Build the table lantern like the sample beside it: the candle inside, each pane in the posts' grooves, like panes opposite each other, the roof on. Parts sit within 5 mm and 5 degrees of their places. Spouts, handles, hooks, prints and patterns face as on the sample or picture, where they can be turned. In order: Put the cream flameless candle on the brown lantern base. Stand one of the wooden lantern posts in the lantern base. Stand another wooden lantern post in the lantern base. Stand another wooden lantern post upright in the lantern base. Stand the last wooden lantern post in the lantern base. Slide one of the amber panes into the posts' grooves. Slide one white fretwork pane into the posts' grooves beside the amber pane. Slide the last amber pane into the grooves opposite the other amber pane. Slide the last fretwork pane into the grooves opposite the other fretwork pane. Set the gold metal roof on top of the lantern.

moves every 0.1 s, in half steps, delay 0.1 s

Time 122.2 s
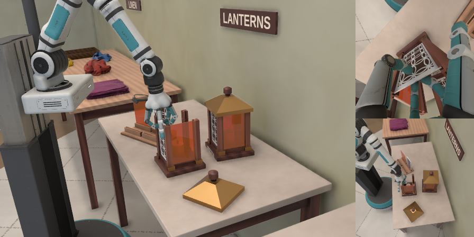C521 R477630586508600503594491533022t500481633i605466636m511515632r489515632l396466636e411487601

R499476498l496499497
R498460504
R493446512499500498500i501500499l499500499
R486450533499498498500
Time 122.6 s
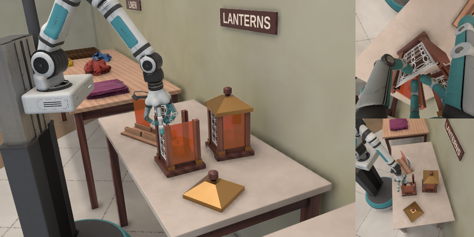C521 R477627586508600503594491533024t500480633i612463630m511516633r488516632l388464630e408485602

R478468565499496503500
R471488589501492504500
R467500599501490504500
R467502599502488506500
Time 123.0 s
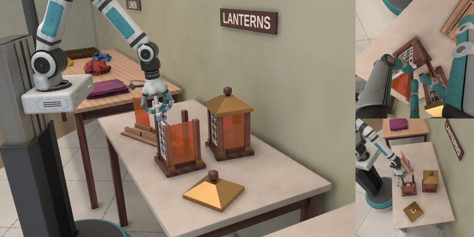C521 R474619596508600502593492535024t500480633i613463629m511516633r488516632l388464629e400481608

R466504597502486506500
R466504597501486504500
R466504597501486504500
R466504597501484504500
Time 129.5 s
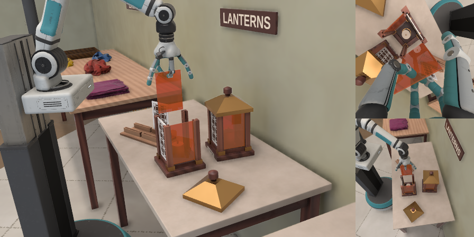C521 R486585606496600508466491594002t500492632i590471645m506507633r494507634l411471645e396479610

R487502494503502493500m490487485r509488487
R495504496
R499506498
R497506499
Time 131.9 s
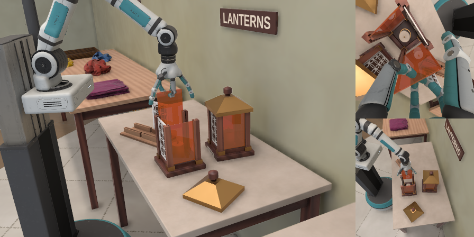C521 R485607606495600509466490594002t500492632i590471645m506507633r494507634l411471645e406483609

R496566498
R496564498
R497552499
R497540499
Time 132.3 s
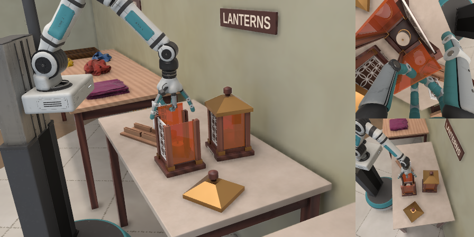C521 R485622606495600509466490594002t500492632i590471645m505507633r494507634l411471645e414488608

R497528499
R497522499
R497520499
R498518497
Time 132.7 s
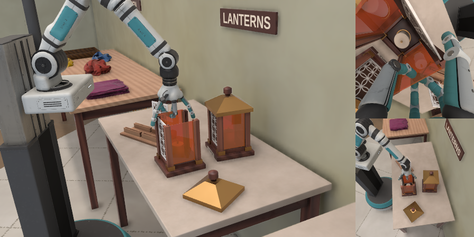C521 R485629606495600509466490594002t500492632i590471645m505507633r494507634l411471645e418491608

R499510498
hold
R497500499
hold
Rt500509494m492488488r507491491
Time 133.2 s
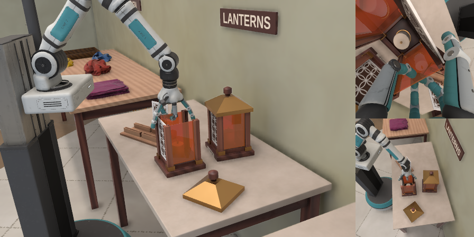C521 R485631606496600509466490594004t500492633i590471645m506508634r493508634l411471645e420493608

Rt500503498m497496496r503497497
R497498499t500499500m500501500r500501500
hold
R499498498t500499500m500501500r500501500
Rt500499500m500501500r500501500
Rt500496500m501502499r499502499
Rt500492500i508497496m503505499r497505499l492497496
Rt500491500i513496492m504506499r496506499l487496492
Ri513496492r497505499l484495489
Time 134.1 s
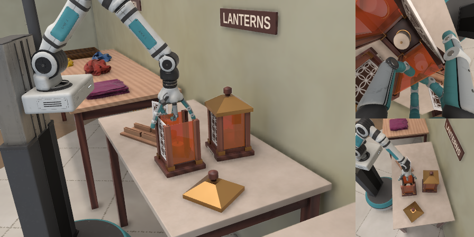C521 R485631606496600509466490594010t500487633i591470645m508510633r492510634l410471645e420493608

Ri511496492l485495489
Ri511496491l488496491
R497494499t500499500i509497492m501501500r499501500
R497482499m501501500r499501500l496499497
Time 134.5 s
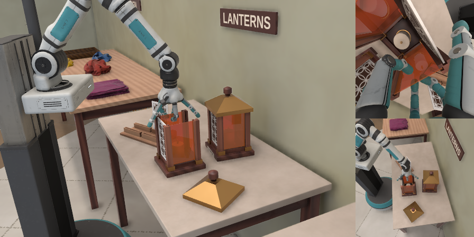C521 R485631606496600509466490594022t500481633i608465633m511515633r489515633l390464632e420493608

R497468499500502500500
R497454499499508498500
R496446505498514497500
R491458526497524499500
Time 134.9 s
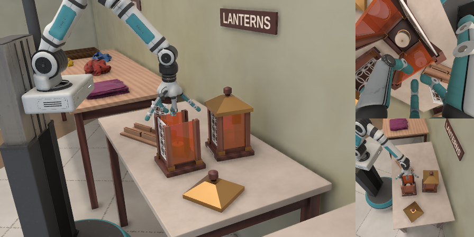C521 R485623606497600508470491595024t500480633i612463629m512516633r488516633l387464629e416490608

R485478549497532502500i501500500
R481496565497536502500
R480504574497538502500
R479506577495538503500
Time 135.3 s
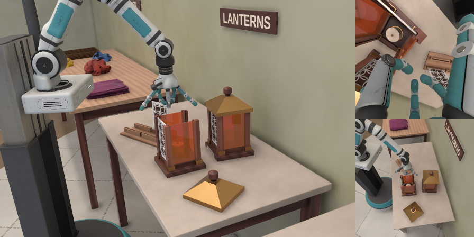C521 R482619618498600506494494600024t500480633i613463629m512516633r488516633l387464629e410486613

R479506577495538503500
R479506577497538502500
R479506577498538501500
R480506578497538499500
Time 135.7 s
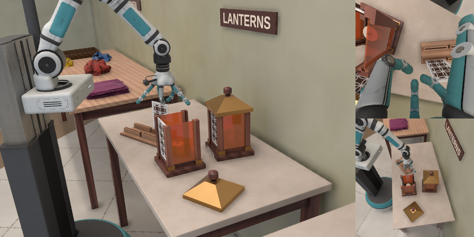C521 R478621635497600503523498597024t500480633i613463629m512516633r488516633l387464629e409486620

R478506579497538499500
R477506578499538498500
R479506577499538498500
R480508574498538497500
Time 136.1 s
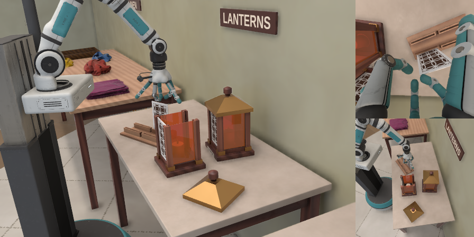C521 R474623653499600501550500587024t500480633i613463629m512516633r488516633l387464629e408486628

R482512570499536496500
R485524553502526499500
R492534532500514500500
R497524514500506500500
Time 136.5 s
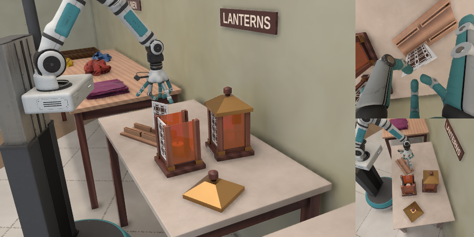C521 R471627666500600500568500573024t500480633i613463629m512516633r488516633l387464630e409488635

R498508504
hold
hold
hold
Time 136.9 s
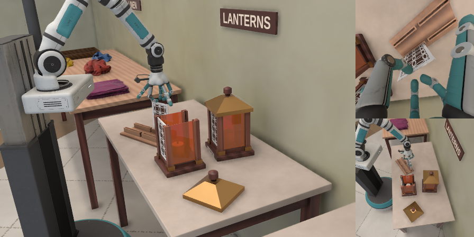C521 R471630668500600500569500572024t500480633i613463629m512516633r488516633l387464630e411490637

hold
R499496496
hold
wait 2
R496518498t500504500m498497500r502497500
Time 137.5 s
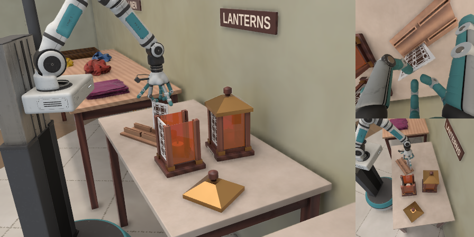C521 R471630667500600500569500572024t500480633i613463629m512516633r488516633l387464630e411490637

R496536498502498499500t500505500m497496500r503496500
R496538498t500505500m497496500r503496500
R496528498500498500500t500505500m497496500r503496500
R496514498t500505500m497496500r503496500
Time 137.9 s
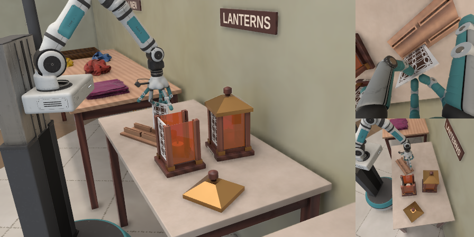C521 R471636667500600500568500573016t500485633i613463629m510513633r490513633l387464630e414492638

Rt500505500m497496500r503496500
Rt500505500m496496500r503496500
Rt500505500m496495500r504496500
Rt500503500m496495500r504495500
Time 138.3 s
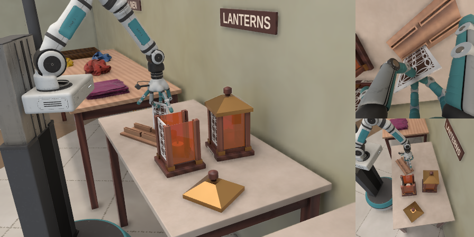C521 R470638667500600500568500574005t500491633i613463629m507509634r493509633l387464630e415494639

Rt500503497i499500501m497497496r503497496
Rt500508492i497501503m494493491r506494491l503500502
Rt500513487i494502505m491490487r509490487l506501505
R496496498t500513488i493502506m491489487r509489488l506502505
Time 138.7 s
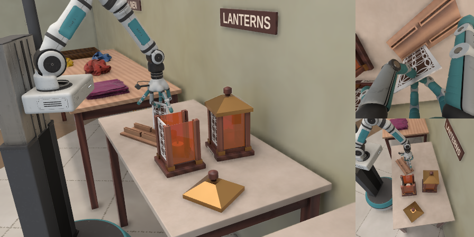C521 R470638667500600500568500574002t500492632i612464630m506507634r493507634l388464630e415494639

R496480498i494502505m491488487r509488488l506502505
R498462497i494502505l506502505
R500440493i494502505l506502505
R504424485t500513489i494502504l506502504
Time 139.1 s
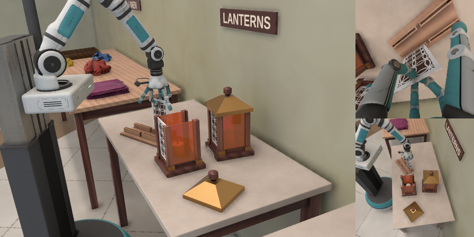C521 R470632667500600500568500574002t500493632i604466637m506508634r494508633l396466637e413491638

R512416468500506500500
R517416450502510499500
R524418438502514499500i496501502l504501503
R529422432502516499500i495502503l506502503
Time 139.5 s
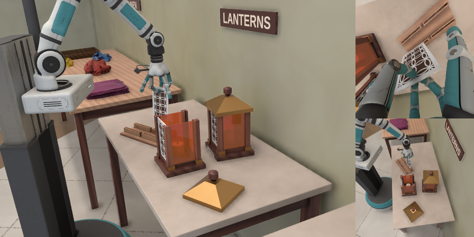C521 R473617661501600501571499571002t500493632i599468640m506508634r494508633l402468640e404484630

R532428428502518499500i495502503l504501502
R532430428501518497500i495501502l500501500
R533432427501518497500l502501501
R535432426501516497500i497501501
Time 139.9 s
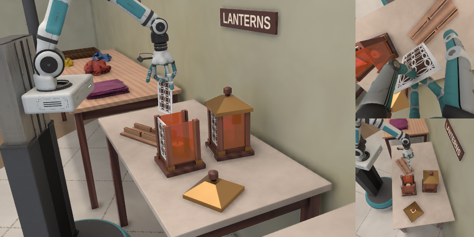C521 R481599644503600502580497560002t500493632i592470644m506508634r494508633l405469643e397480622

R534434425501516497500i498501501l503500501
R535436423502518496500i498501501l502500501
R536442421502518496500
R538448417501518497500l502501501
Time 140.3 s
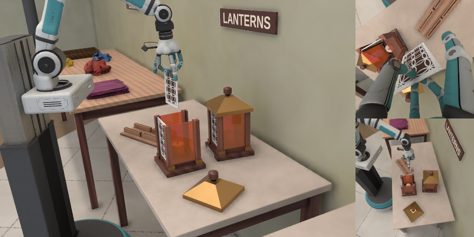C521 R489585627505600504587494548002t500493632i590471645m506508634r494508633l408470644e394478617

R540460413501518497500
R544472411501518497500
R545486410501514497500
R543500413499510498500
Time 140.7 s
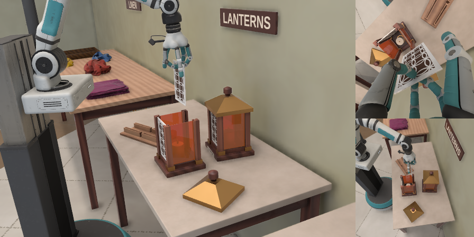C521 R499577609507600504593492536002t500493632i589471645m506508634r494508633l410471645e397480612

R532516436499506498500
R518528462
R505530482
R500526493
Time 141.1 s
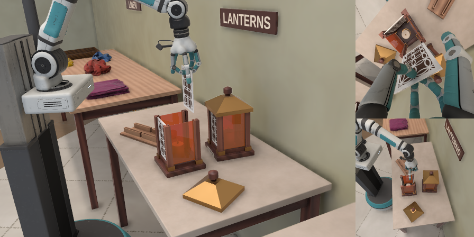C521 R505582597508600503594491533002t500493632i589471645m506508634r494508633l410471645e405483608

R497516499
hold
hold
hold
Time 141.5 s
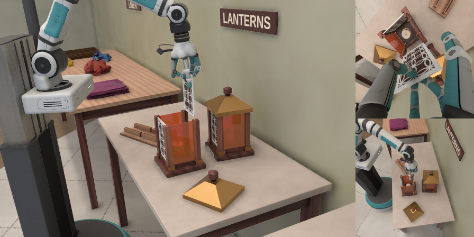C521 R505585596508600503594491533002t500493632i589471645m506508634r494508633l410471645e406484608

R496502505493500497500t500512490m492487487r509487487l501500500
R493504512489500495500
R494504509
R497504502
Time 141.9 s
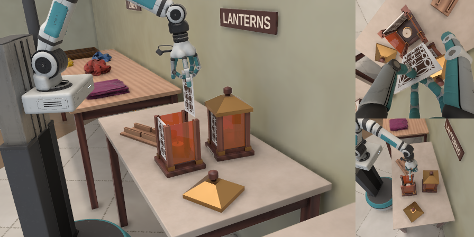C521 R505586598510599498594491534002t500493632i589471645m506508634r494508633l411471645e405483609

R499504498
R497504499
hold
R497500499
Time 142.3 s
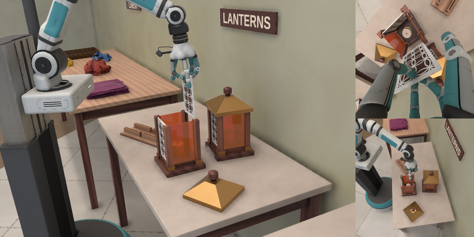C521 R505587598510599498594491534002t500493632i589471645m506508634r494508633l411471645e405483609

R498500494503500501500
R501502490506500501500
R502502489507500503500
R502502489506500501500
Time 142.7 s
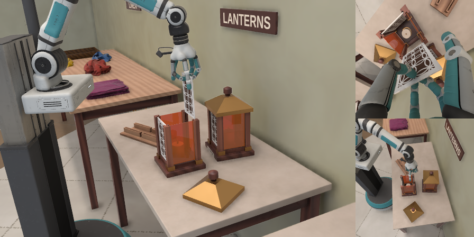C521 R505588597510600501594491533002t500493632i589471645m506508634r494508633l411471645e406484609

hold
hold
hold
hold
hold
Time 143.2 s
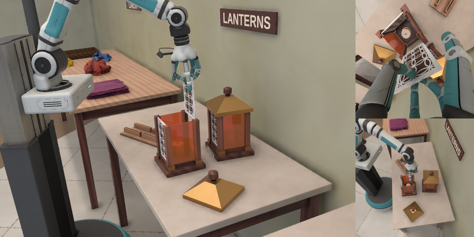C521 R505588596509600503594490533002t500493632i589471645m506508634r494508633l411471645e407484608

R496510498
R496520498
R497524499
R499526498
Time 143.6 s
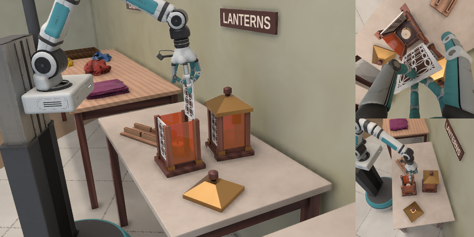C521 R505591596509600503594490533002t500493632i589471645m506508634r494508633l411471645e408485608

R499532498
R497542499
R497556499
R497564499
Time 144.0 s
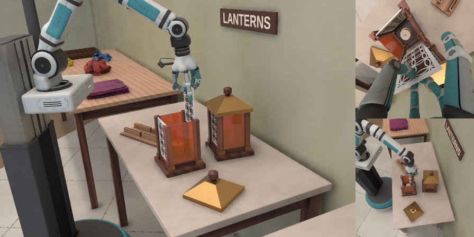C521 R505600596509600503594490533002t500493632i589471645m506508634r494508633l411471645e411486607

R496568498
R496568498
R497568499
R497564499
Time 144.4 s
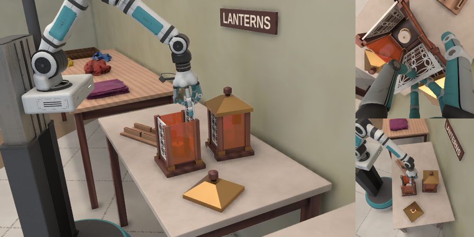C521 R505613596509600503594491533002t500493632i589471645m506508634r494508633l411471645e418491606

R499552498t500512491r509486486
R499540498
R497528499
R497522499
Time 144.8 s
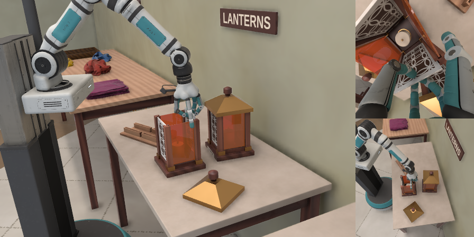C521 R505626596509600503594491533002t500493632i589471645m506508634r494508633l411471645e423496605

R497520499
R499518498
R499512498
hold
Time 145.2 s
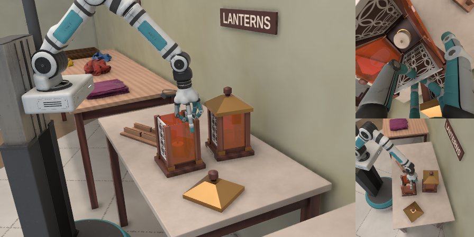C521 R505631596509600503594490533002t500493632i589471645m506508634r494508633l411471645e426498605

hold
R496498498t500506496m496493494r505493493
R497496499t500499500m500499500r500499500
Rm500501500r500501500
R499496498t500499500m500501500r499501500
Rt500499499m500501499
Rm501501499r500501499
Rt500495499i502500499m503504499r498504499l498500499
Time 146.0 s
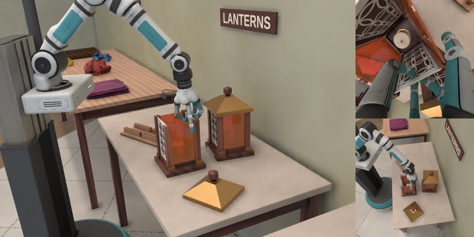C521 R505631596509600503594490533006t500491632i589471645m507509634r492509634l411471645e426498605

Rt500491500i512496494m504506499r496506499l488496494
Ri513496492m504506500r496506500l487496492
Rt500495501i513496492m502504500l487496492
R497496499i512496491m500501500r500501500l488496491
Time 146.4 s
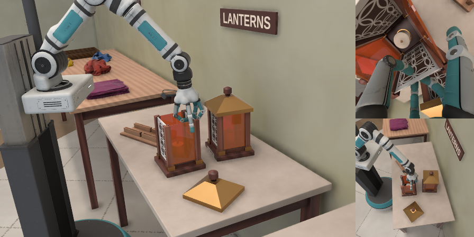C521 R505631596509600503594490533020t500482632i600468639m511514633r489514633l401468640e426498605

R497484499t500496501i510497492m502503500r498503500l490497492
R499468498t500493501i507497494m504506500r496505500l492497493
R500452493t500490500i504498496m506508500r494508500
R502442482t500490500m507509500r494509500
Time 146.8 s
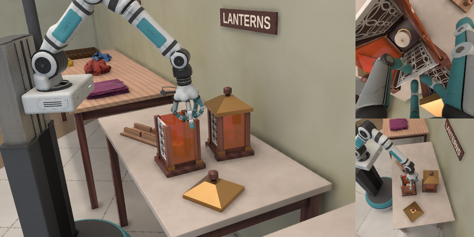C521 R505626596509600503594490533030t500477633i611464631m513518633r487518633l390464631e424496605

R510450450500502500500t500489504m507509504r493510504l498500499
R520466419498504501500t500489508i501500499m507510508r493510508
R525484401498506501500
R526494398498506501500
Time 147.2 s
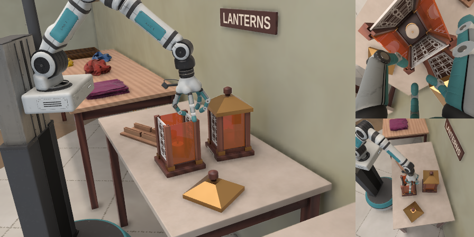C521 R508617586509600502594491532054t500465637i612463629m521528637r480528637l387463629e422495602

R524502400498506501500t500498502
R525508401497506502500t500499501r500500501
R524516402497504502500t500501500
R524522402498504501500t500501499
